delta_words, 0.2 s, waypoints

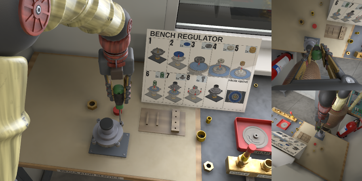R -48 695 525, 0 100 0, 100 0 7, 30. Camera 950, 0 79 61, 100 -1 0

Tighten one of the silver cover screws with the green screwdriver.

R right 0 tipaway 0 close 9
